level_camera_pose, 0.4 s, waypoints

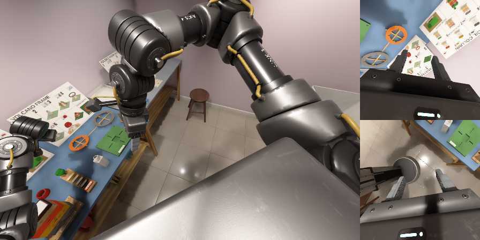R -165 355 204, -29 94 -16, -49 0 87, 74. L -681 527 289, -62 76 18, -78 -56 -29, 59. Base. Head -25 52. Camera 837, 0 79 62, 100 0 0
R459589301471594484451500587074 L330632322438576518422444471059 B500500500 E500500

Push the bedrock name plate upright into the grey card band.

L331652311461592501424468443059
